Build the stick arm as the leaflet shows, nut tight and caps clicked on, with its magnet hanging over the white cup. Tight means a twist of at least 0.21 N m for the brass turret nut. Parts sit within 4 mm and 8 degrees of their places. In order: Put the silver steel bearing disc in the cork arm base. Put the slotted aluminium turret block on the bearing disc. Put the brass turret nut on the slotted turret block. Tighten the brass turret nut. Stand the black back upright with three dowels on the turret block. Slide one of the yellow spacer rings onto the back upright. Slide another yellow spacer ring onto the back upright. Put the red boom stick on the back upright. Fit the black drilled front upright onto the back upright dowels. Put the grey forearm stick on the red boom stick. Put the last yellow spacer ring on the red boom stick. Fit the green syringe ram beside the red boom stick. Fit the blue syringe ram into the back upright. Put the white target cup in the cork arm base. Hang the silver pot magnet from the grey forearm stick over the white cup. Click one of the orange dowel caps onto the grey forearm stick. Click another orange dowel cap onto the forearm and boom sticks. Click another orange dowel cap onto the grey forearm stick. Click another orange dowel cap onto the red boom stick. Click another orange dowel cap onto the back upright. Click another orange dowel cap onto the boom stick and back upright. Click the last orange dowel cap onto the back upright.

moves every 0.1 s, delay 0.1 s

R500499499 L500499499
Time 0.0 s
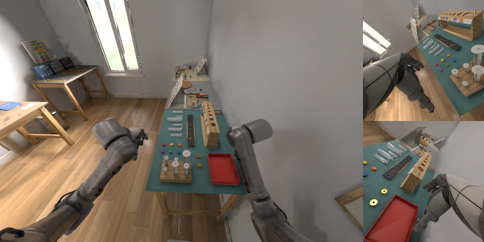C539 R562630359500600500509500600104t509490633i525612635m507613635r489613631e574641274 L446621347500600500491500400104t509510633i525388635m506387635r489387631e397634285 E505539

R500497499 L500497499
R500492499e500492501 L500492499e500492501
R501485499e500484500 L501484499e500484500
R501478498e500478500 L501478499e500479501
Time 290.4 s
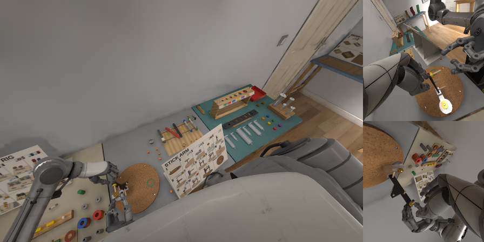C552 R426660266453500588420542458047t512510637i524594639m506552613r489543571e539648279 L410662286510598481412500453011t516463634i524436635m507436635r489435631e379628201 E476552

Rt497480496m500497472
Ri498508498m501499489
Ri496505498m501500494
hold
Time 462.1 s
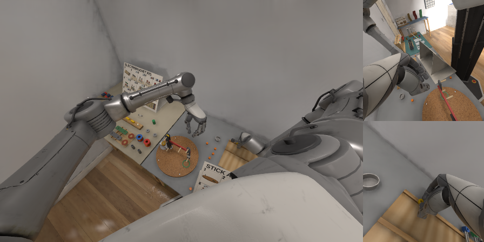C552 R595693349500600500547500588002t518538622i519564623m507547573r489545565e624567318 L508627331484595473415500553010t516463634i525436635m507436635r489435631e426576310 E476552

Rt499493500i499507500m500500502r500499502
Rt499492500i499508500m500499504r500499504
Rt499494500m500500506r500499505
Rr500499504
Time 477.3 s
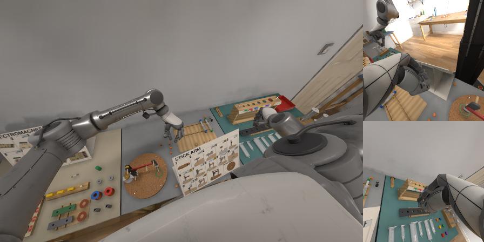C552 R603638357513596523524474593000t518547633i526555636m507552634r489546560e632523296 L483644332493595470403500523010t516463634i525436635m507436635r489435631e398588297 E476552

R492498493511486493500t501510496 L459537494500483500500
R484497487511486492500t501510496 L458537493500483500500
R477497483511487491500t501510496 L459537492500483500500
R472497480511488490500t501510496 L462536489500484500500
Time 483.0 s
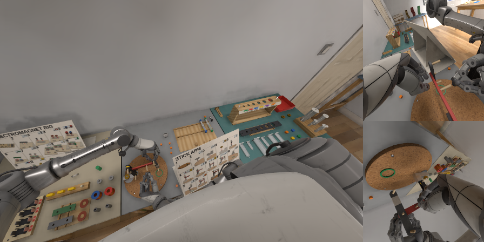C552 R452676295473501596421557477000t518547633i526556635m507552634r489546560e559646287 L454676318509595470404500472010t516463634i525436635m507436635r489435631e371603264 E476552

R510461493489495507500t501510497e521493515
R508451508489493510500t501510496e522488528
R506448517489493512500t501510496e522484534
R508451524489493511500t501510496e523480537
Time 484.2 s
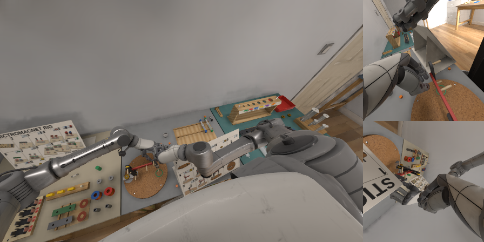C552 R470639322450545574420510441000t518547633i526556635m507552634r489546560e596610323 L454675318509595470404500472010t516463634i525436635m507436635r489435631e371603263 E476552

R529506544483499495500t501510496
R528510543483500494500t501510496
R528513543483500493500t501510496
R528517541484500492500t501510496
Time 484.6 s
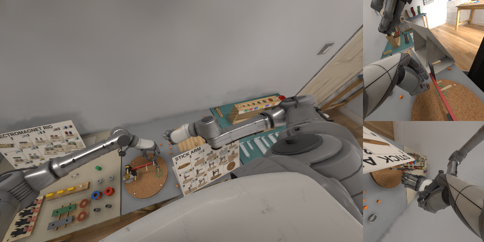C552 R484643343454568557421498439000t518547633i526556635m507552634r489546560e609579332 L453675318509595470404500472010t516463634i525436635m507436635r489435631e371603263 E476552

R527521539485500492500t501510496
R526525537485501491500t501510496
R526528535486502490500t501510496
R525531532487502489500t501510496
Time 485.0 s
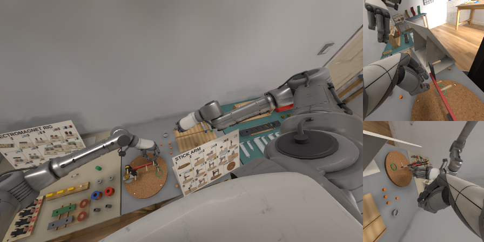C552 R495652357461582542421493440000t518547633i526556635m507552634r489546560e605565339 L453675318509595470404500472010t516463634i525436635m507436635r489435631e371603263 E476552

R523534529488501488500t501510497
R522537527489501487500t501510497
R522539525489502487500t501510496
R522540524489502487500t501510496e454510519
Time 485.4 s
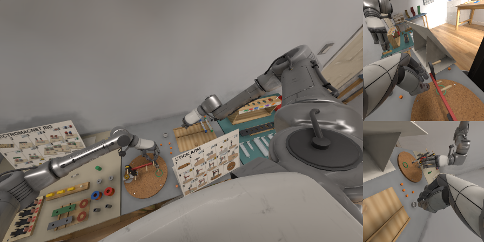C552 R507670371478594524418495443000t518547634i526556635m507552634r489546560e585555353 L454675317509595470404500472010t516463634i525436635m507436635r489435631e371603263 E476552

R521540524489502487500t501510496i498493498e458524514
R520538522488502488500t501510496e461532509
R518535521487502489500t501510496e463540504
R512523515490501492500t501510496e471534501
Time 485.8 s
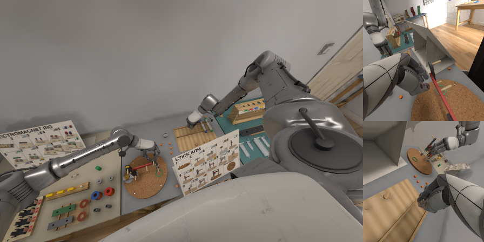C552 R516685380493599509416499446000t518547633i526556636m507552634r489546560e573564356 L454675317509595470404500472010t516463634i525436635m507436635r489435631e371603263 E476552

R505510505t501510496
Rt501510496
R500498498501501499500t501510496
Rt501510496
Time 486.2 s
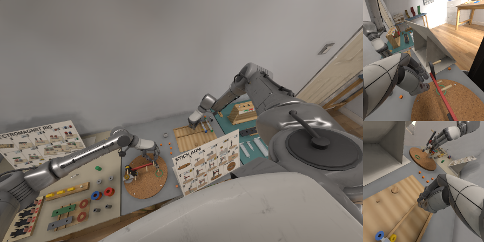C552 R520691383499600500415499447000t518547633i526555636m507552634r489546560e566572356 L454675317509595470404500472010t516463634i525436635m507436635r489435631e371603262 E476552

Rt501510496
Rt501510496 B504499494
Rt501510496 B514496481
Rt501510496 B524493467
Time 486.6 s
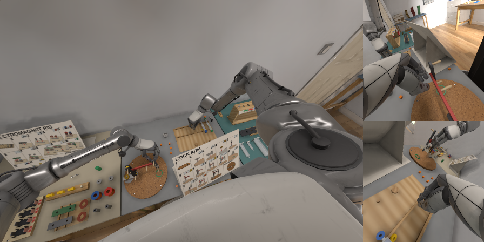C552 R520691384500600500415500447000t518547633i526555636m506552634r489546560e568572358 L454675318509595471404500472010t516463634i525436635m507436635r489435631e372603267 E476552

Rt501510496 B529492459
Rt501510496 B526492463
Rt501510496 B517495476
Rt501510496
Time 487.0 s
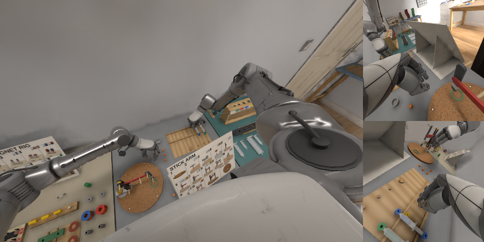C552 R520692383500600500415500447000t518547633i526555636m506552634r489546560e566572355 L454676317509595470404500472010t516463634i525436635m507436635r489435631e371603262 E476552

Rt501510496
Rt501510496
Rt501510496
Rt501510496
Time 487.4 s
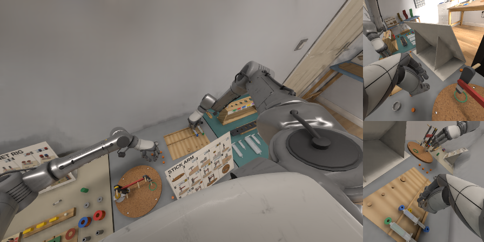C552 R520690384500600501415500447000t518547633i526555636m506552634r489546560e567571358 L454675317509595471404500472010t516463634i525436635m507436635r489435631e370603263 E476552

Rt501510496
Rt501510496
Rt501510496
Rt501510496
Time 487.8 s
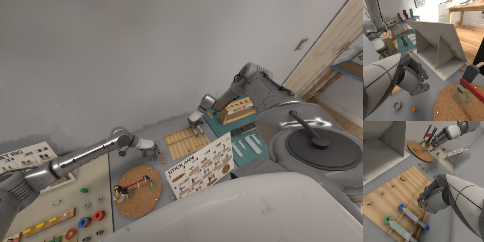C552 R520692383500600500415500447000t518547633i526555636m506552634r489546560e566571355 L454676317509595470404500472010t516463634i525436635m507436635r489435631e371603262 E476552

Rt501510496
Rt501510497i500501500m500498499
Rt503520493i504524504m501508504r500497506
Rt508540483i506562496m503555508r499499537 L500499500
